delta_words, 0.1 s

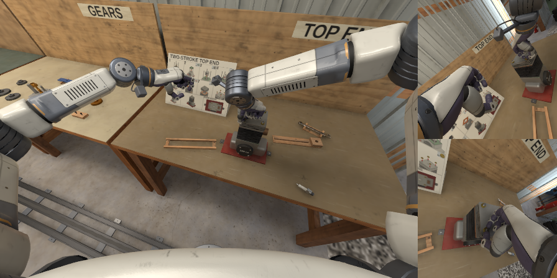R 145 418 441, 0 100 0, 74 0 67, 2, tips 17 34 106, 19 57 108, 6 44 70, -10 40 62, -21 39 56. L -85 340 513, 45 87 22, -77 50 -39, 10, tips 18 -29 106, 18 -65 108, 6 -44 74, -10 -40 66, -21 -39 59. Base. Head 0 50. Camera 633, 0 77 64, 100 0 0

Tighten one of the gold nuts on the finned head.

R left 1 down 1 cw 22 close 2t502518489i504483488m500500497r500500497l500500499 L right 0 open 1t500500500m499500500r500500500l500500500 B500500500 E500500
